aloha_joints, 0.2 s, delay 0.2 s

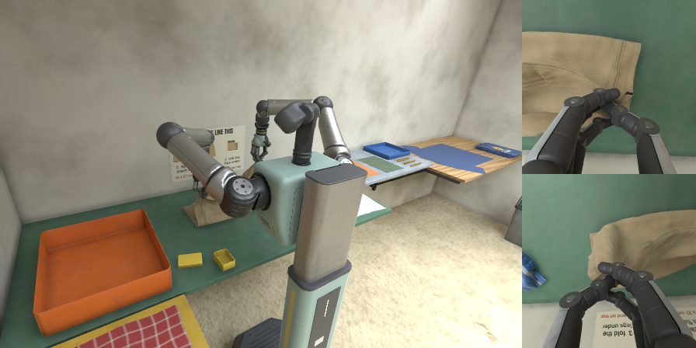R joints 132 23 -125 88 -76 38 58, 577 -177 259, 1 0 -100, 0 100 0, 0, tips 0 0 141, 23 -6 142, 0 15 149, -23 -6 141. L joints 117 24 -122 92 -69 23 65, 576 160 125, 0 1 -100, 1 100 1, 0, tips 0 1 142, 23 6 141, 0 -15 149, -23 5 142. Torso joints 666. Base. Camera -613 634 830, 75 -52 -42, -55 -84 7
[2.037, 0.424, -2.128, 1.611, -1.206, 0.400, 1.132, 0.00, 0.000, 0.001, 0.142, 0.023, 0.006, 0.141, 0.000, -0.015, 0.149, -0.023, 0.005, 0.142, 2.309, 0.403, -2.176, 1.544, -1.318, 0.666, 1.018, 0.00, 0.000, 0.000, 0.141, 0.023, -0.006, 0.142, 0.000, 0.015, 0.149, -0.023, -0.006, 0.141, 0.666, 0.000, 0.000, 0.000]

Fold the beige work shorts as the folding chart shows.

[2.041, 0.430, -2.126, 1.624, -1.207, 0.396, 1.138, 0.00, 0.000, -0.013, 0.133, 0.023, 0.006, 0.141, 0.000, 0.007, 0.140, -0.023, 0.006, 0.141, 2.315, 0.409, -2.172, 1.557, -1.319, 0.663, 1.025, 0.00, 0.000, 0.014, 0.132, 0.023, -0.005, 0.142, 0.000, -0.008, 0.140, -0.023, -0.006, 0.141, 0.666, 0.045, 0.000, 0.001]
